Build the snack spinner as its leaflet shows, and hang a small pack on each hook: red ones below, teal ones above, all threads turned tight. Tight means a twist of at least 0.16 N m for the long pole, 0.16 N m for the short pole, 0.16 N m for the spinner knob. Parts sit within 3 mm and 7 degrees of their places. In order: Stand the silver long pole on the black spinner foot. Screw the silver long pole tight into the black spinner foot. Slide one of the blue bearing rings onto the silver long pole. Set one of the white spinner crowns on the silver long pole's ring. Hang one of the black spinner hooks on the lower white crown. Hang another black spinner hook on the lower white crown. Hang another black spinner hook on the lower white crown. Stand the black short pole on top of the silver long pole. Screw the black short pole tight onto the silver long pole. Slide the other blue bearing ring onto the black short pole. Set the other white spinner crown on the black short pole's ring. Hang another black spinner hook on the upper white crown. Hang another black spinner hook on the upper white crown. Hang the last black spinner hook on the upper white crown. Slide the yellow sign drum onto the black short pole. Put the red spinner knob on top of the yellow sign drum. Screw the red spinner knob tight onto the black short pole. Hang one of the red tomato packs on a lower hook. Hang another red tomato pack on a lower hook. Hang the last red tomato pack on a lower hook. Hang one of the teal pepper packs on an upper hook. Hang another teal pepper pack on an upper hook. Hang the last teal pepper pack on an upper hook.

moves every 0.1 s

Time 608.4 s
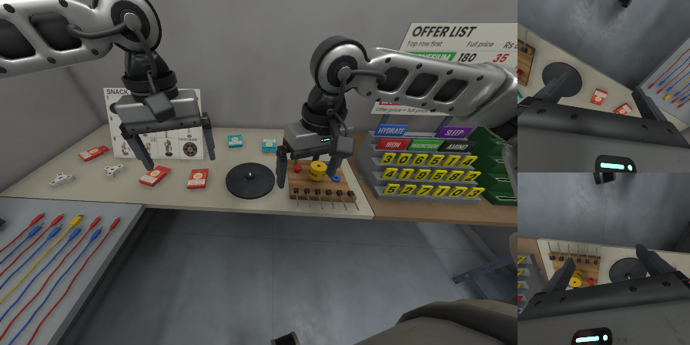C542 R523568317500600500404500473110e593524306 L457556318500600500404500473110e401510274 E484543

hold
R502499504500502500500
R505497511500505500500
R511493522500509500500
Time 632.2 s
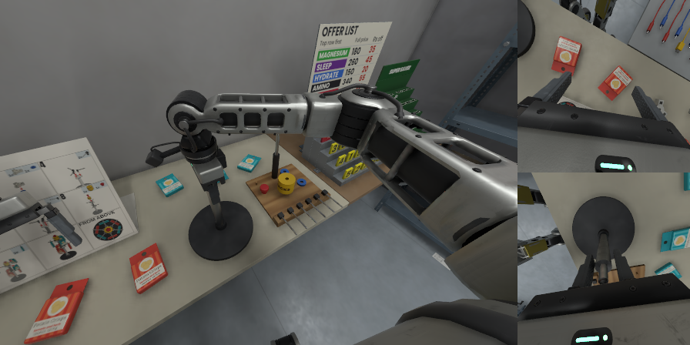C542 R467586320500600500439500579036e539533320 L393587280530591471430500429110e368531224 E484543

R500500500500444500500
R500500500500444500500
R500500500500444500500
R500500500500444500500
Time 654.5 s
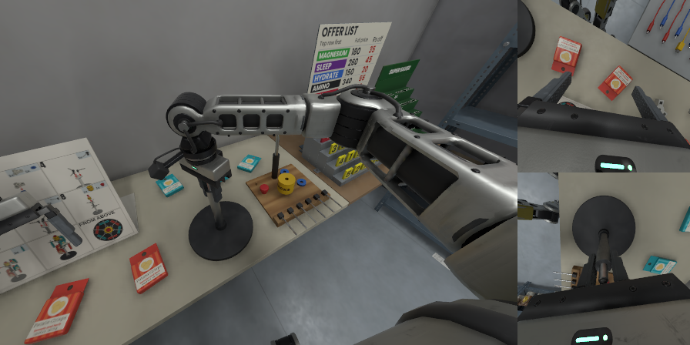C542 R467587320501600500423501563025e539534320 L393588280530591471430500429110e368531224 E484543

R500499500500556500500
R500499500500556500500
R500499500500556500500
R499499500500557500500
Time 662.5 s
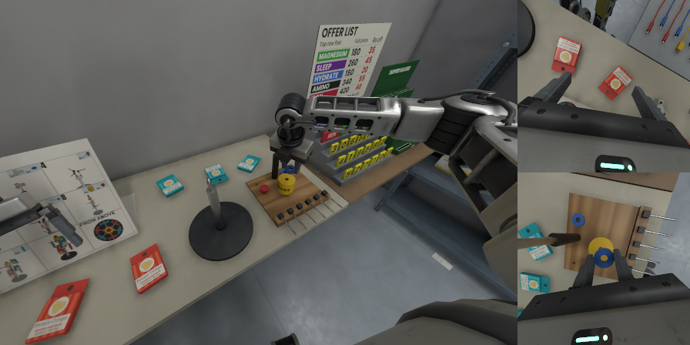C542 R520591352514596522584501445035e580534314 L393588280530591471430500429110e368531224 E484543

R458472468499479500500
R457473468499480500500
R457474468500481500500
R456475468500482500500e470485508
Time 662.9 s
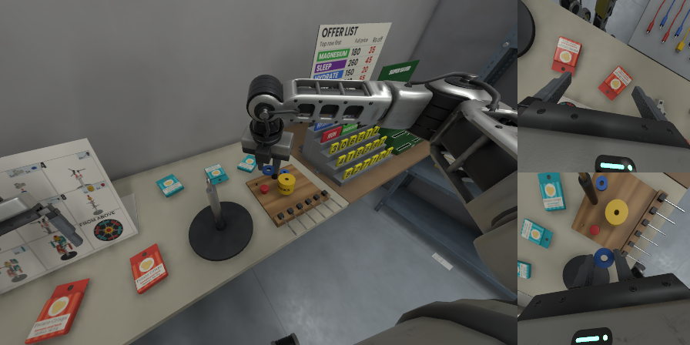C542 R501579338507597525596500473035e571529317 L393588280530591471430500429110e368531224 E484543

R455476468499482500500
R455475468499483500500
R455476468500483500500
R455477468500484500500
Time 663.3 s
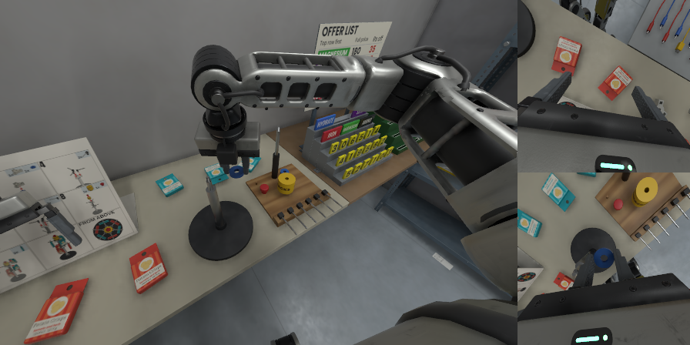C542 R481568324501597526600500500035e554521320 L393587280530591471430500429110e368531224 E484543

R456480470500488500500
R460484474500494501500
R476492485500498501500
hold
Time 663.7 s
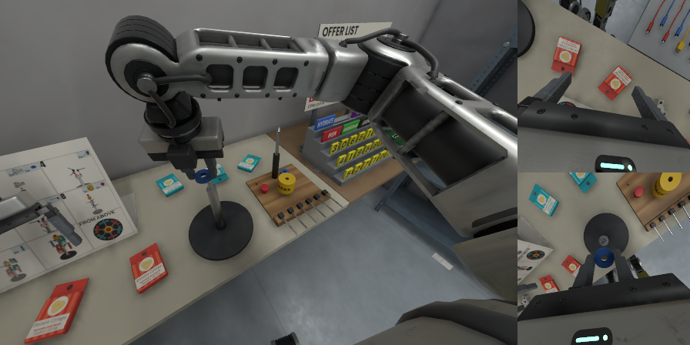C542 R467562315498597526600500508035e538517318 L393587280530591471430500429110e368531224 E484543

R500500501
hold
hold
R500502503
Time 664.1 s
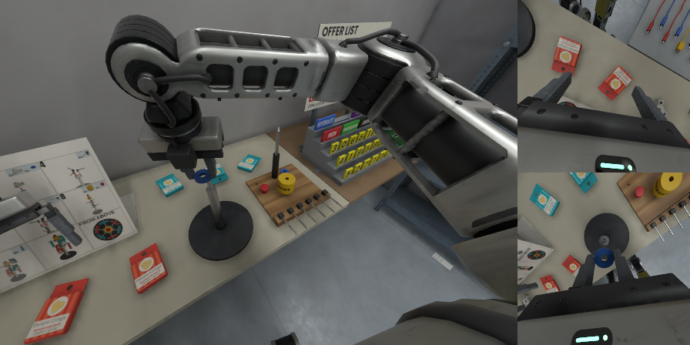C542 R467562315498597526600500508035e538517318 L393587280530591471430500429110e368531224 E484543

R500504507
R500506511
R499508514
R499510512499500500500
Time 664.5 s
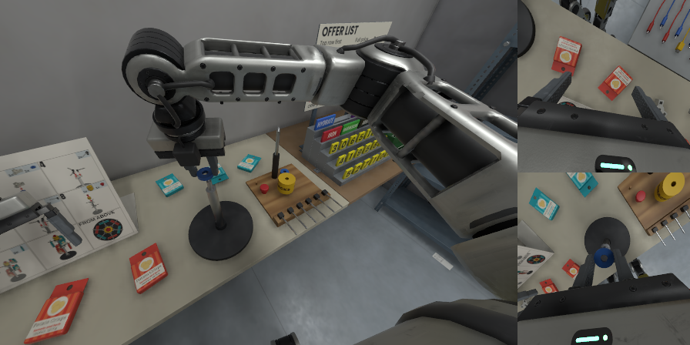C542 R467565320498597526600500508035e539519319 L393587280530591471430500429110e368531224 E484543

R500511507
R500511503
R500511500
R500512500
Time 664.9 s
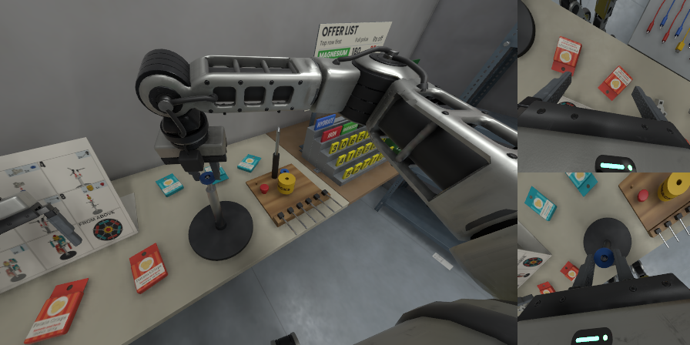C542 R467570321498597525600500508035e539521319 L393587280530591471430500429110e368531224 E484543

R500514500
R500515500
R500515500
R500512500
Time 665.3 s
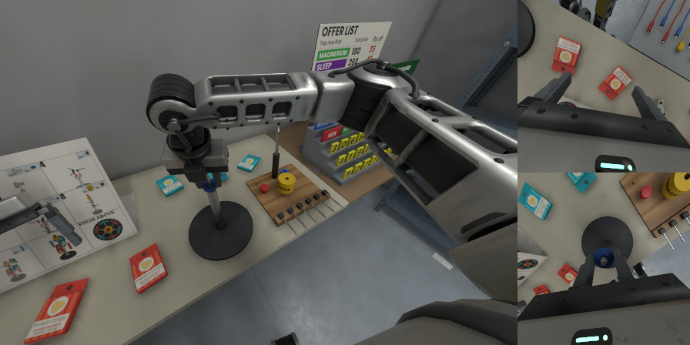C542 R467577321498597525600500508035e539525319 L393587280530591471430500429110e368531224 E484543

R500507500
R500503500
hold
hold
R500500500500500500517
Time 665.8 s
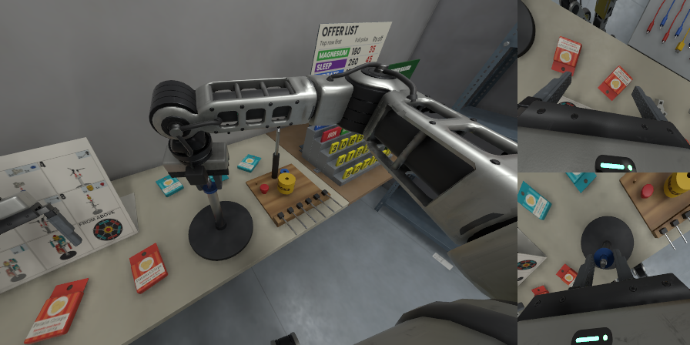C542 R467578321498597525600500508035e539526320 L393587280530591471430500429110e368531224 E484543

hold
hold
R500500500
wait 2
E508499
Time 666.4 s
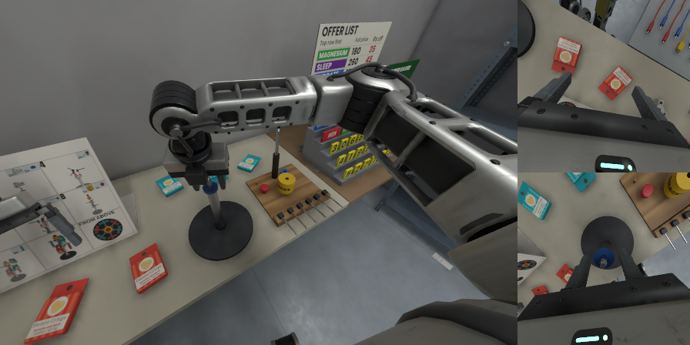C542 R467578321498597525600500508052e539526319 L393587280530591471430500429110e368531224 E484543

E532498
E564495
E593493
E607492
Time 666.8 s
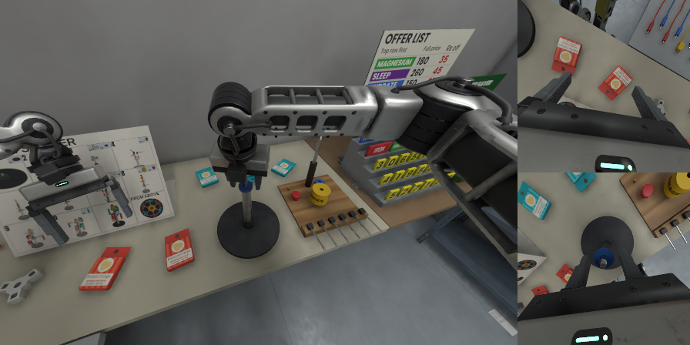C541 R494578325505597525598500480052e563526303 L411588307521591463413500451110e372532260 E501541

E602493
E578494
E545497
hold
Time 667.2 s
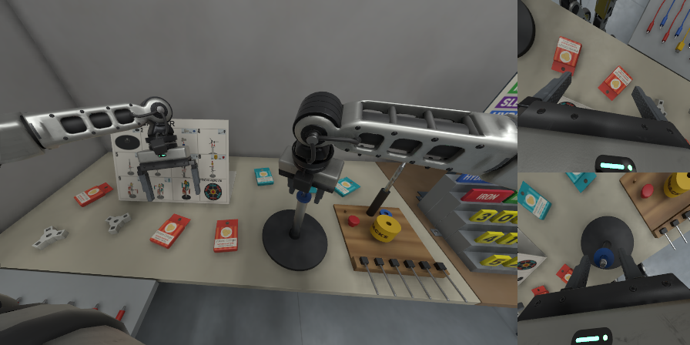C540 R525579321513597522586500450052e584527278 L441588329508591459402500482110e389532298 E519540

hold
hold
hold
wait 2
R499494499 L493503501500496501460
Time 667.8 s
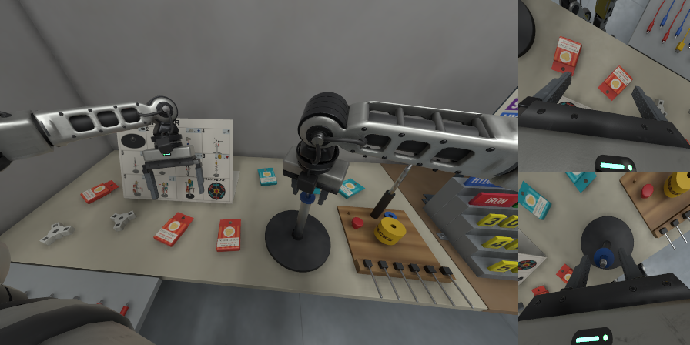C540 R526579320513597522586500448052e584527277 L442588330508591459401500483110e390532299 E520540

R499487497 L483507502501491501460
R499478492 L468513503502485500460
R502472487499501500500 L456518504503479501468
R511471479498503501500 L449521505504476502500
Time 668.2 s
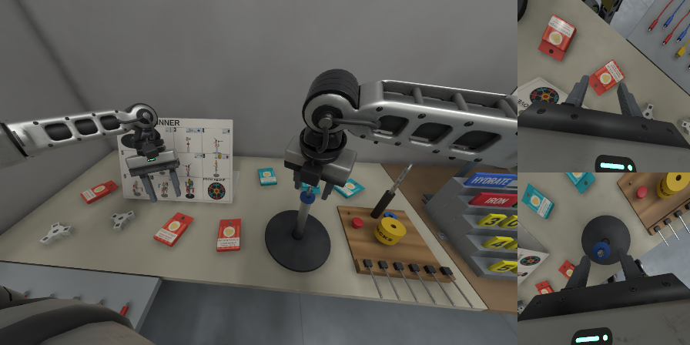C540 R527570317513597521585500448052e585522276 L429594331515592463408500461038e383533291 E520540

R520474471496505502500 L446522505504475502500
R527476465496506502500e529481476 L446522506504474503500
R530477461495507503500e532476469 L445522506503474503500
R531477460495507503500e532483466 L444523505503475503500
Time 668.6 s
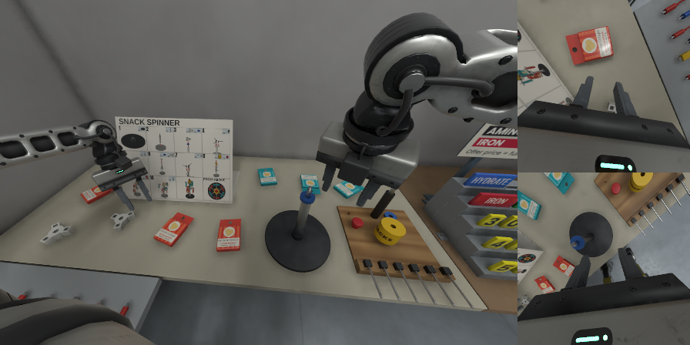C540 R537559302511598515581500441052e597514266 L405604334524594476430500429038e377533279 E520540

R532478460495507503500e529485463 L445522506503475504500
R531478460495507503500e529484458 L447521506502475504500
R531477460495507504500e526490457 L451519505502477504500
R531477461495507504500 L463515504502483503500
